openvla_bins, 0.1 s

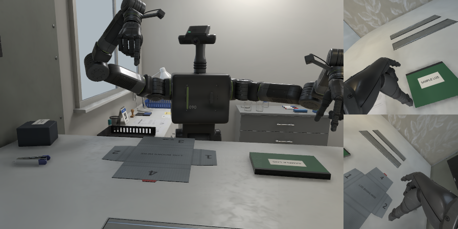R -123 -182 937, 0 98 21, 3 21 -98, 67, tips 15 -12 123, 21 106 124, 5 33 86, -9 31 82, -19 32 77. L 466 25 820, -28 93 23, 7 -22 97, 67, tips 15 12 123, 21 -106 124, 6 -33 87, -9 -30 82, -19 -32 77. Camera 346, 0 -98 -21

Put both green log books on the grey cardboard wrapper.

128 128 128 128 128 128 177 128 128 128 128 128 128 128 128 128 128 128 128 128 128 128 131 145 130 128 129 129 177 128 128 128 128 128 128 128 128 128 128 128 128 128 128 128
